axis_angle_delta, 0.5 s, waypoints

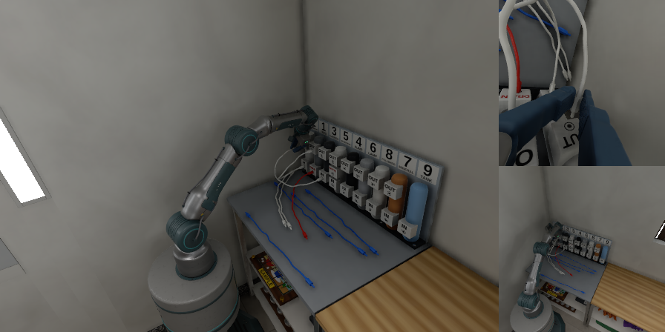R 707 277 199, 0 55 -84, 1 84 55, 12. Base. Camera -30 -898 867, 33 82 -48, 89 -43 -13

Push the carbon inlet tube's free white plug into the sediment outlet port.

position: 1.8 0.0 0.1; rotation: -0.37 0.92 0.11 0.4; gripper: 1.0
base: 0.0 0.0 0.0
